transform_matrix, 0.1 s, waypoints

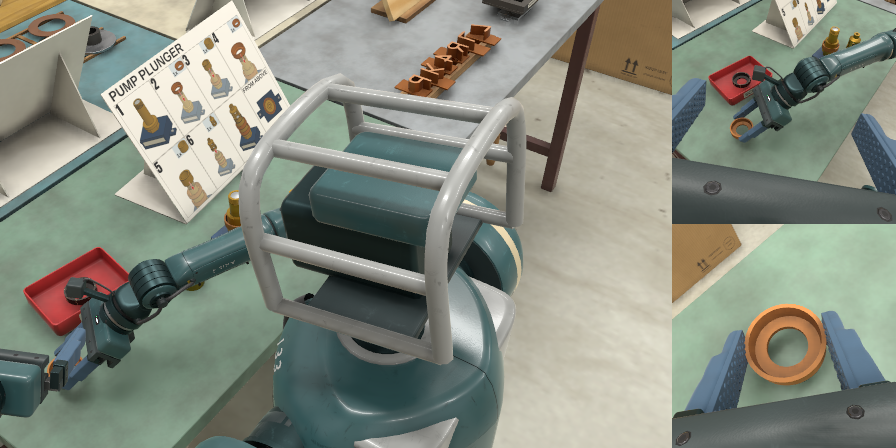R 567 68 48, 46 64 -61, 80 -60 -1, 55. L 388 182 374, 49 -77 -40, -87 -48 -15, 110. Base. Camera -194 427 1027, 40 -61 -69, -84 -54 -1
right matrix: 0.375 0.803 0.462 0.567 0.487 -0.595 0.639 0.068 0.789 -0.014 -0.615 0.048; gripper: 0.055
left matrix: 0.076 -0.866 0.494 0.388 -0.425 -0.476 -0.770 0.182 0.902 -0.151 -0.404 0.374; gripper: 0.110
base: 0.000 0.000 0.000

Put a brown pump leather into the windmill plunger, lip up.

right matrix: 0.416 0.748 0.516 0.563 0.453 -0.663 0.596 0.019 0.789 -0.014 -0.615 0.067; gripper: 0.046
left matrix: 0.076 -0.866 0.494 0.388 -0.425 -0.476 -0.770 0.181 0.902 -0.152 -0.405 0.374
